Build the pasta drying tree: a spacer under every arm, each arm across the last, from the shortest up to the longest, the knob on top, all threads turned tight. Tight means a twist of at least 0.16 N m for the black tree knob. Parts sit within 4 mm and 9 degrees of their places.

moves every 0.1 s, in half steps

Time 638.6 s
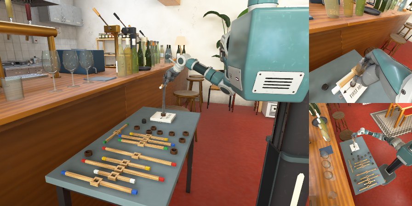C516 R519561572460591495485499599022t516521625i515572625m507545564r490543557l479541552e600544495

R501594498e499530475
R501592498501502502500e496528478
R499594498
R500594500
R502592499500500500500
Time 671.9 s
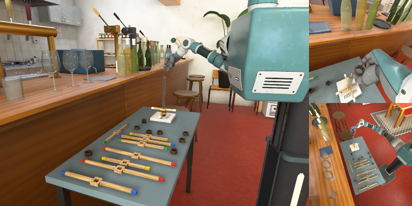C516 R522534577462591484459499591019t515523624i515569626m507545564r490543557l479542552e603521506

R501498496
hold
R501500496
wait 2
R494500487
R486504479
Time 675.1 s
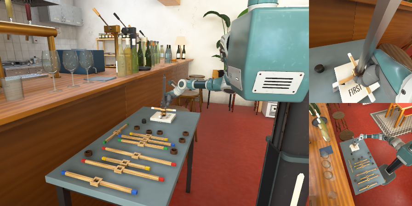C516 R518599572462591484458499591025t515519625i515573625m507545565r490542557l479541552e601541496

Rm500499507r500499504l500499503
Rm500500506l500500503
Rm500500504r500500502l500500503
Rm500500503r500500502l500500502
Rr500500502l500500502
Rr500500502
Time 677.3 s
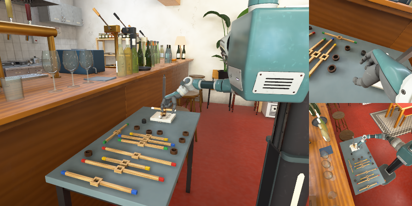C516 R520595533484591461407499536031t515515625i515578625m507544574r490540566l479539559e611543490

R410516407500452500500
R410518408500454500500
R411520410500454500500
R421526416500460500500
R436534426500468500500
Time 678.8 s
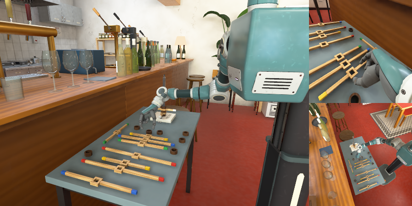C516 R491608500505591458401499484031t515515625i515578625m507544574r490540566l479539559e585551493

R506524478
R507534473
R506536476t500506500i500495500
R503532487
R501520496i500495500
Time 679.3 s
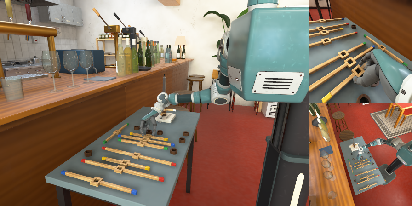C516 R492616495506591458401499484025t515519625i515574625m507544574r490540566l479539559e586555490

Rt500505500i500495500
Rt500503499i500497499
R501502498t500509498i501491498m500500498r500500498l500500498
Rt500515497i501486497m500500497r500500497
Rm500500497r500500497l501500497
Rt500516496i501487497m500500497r500500497
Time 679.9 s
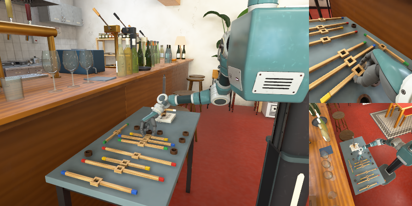C516 R492617495506591458401499484022t516521624i515571625m507544571r490540563l479539557e585555489

R501494498t500515497m500500497r500500497l501501498
R501482498t500517497i502485497m500500497r500500497l501501498
R502456501t500514497i502487497m500500497r500500497l500500498
R504428507500504500500t500509499i501492499m500500497l500500498
R508406521500512500500t500507499i501493499m500500497r500501498l500500498
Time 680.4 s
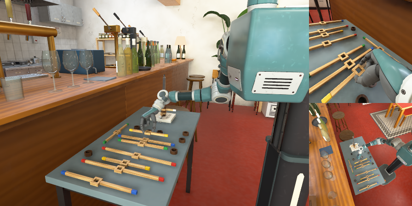C516 R492609496505591458401499485021t515521624i515572625m507544566r490540559l479540554e588552492

R514394538500524500500l500501498
R518390551498532501500m500501498l500501499
R519390561498538501500t501508499i501492499m500501499r500502499
R521394567500542500500t501510498i501490498
R521396569500544500500t501512498i501489498m500500499l500501499
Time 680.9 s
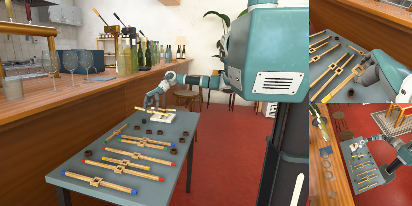C516 R496581511492591459401499516022t515521624i515572625m507545564r490542557l478541552e600540498

R521398569500544500500t501513497i501487497r499501499
R524400570500544500500t502515497i502486497
R524402572499546498500t502516496i502484496
R524402572499548498500
R526404574500550500500e508472512
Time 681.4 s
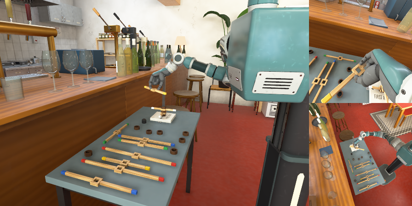C516 R502554531476591466417499556021t515522624i515572625m507545563r490543556l478542551e605534500

R531406576500552500500t501516496
R538412579502556499500
R545422581502560499500
R554440583500562500500
R561460587499562498500
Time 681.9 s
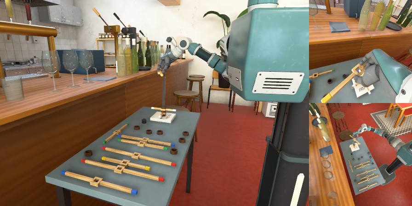C516 R513533554462591483457499590021t515522624i515572625m507545563r490543556l478542551e606528502

R563484584499552498500e503490503
R555502580500536500500e504492501
R543512565502522499500
R526514543
R512510522
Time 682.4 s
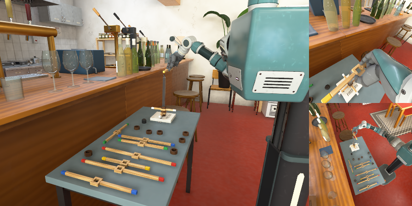C516 R526533573459591495485499599021t515522624i515572625m507545563r490543556l478542551e606527503

Rt501511498i502489498
Rt500507499i501493499
R499498498500502500500
Rm500500501l501500501
Rt501508499r500500501
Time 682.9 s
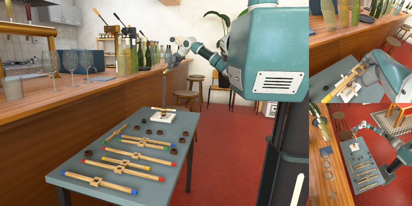C516 R526533574459591495486499599022t515521624i515572625m507545563r490543556l478542551e606527503

R495500495
R484502494
R473506493498502501500
R466510491498506501500
R471520491
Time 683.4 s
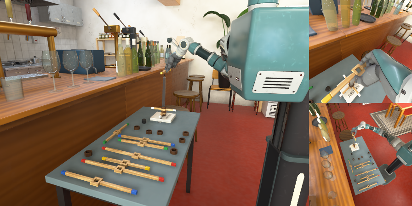C516 R521535573459591495488500599022t515521624i515572625m507545564r490543557l479542552e604526504

R486534495
R499540498
R503538497498500501500
R501540498e509508493
R499550498e509510493
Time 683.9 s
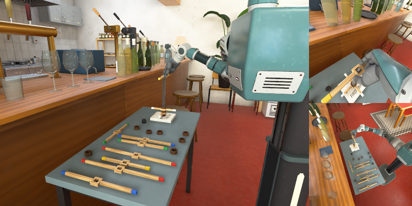C516 R519545573459591495489500599022t515521624i515572625m507545564r490543557l479542552e605528503

R501566498e509516489
R501578498
R501588498
R499592498
R499592498
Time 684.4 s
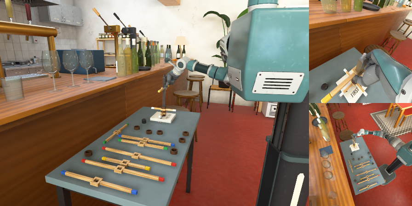C516 R519566573459591495488501599022t515521624i515572625m507545564r490543557l479542552e606535499

R501590498e496524487
R501588498e492522488
R499584498t502509499i501492499l500499500e489524489
R499570498t501508499e487522491
R501550498e490516494
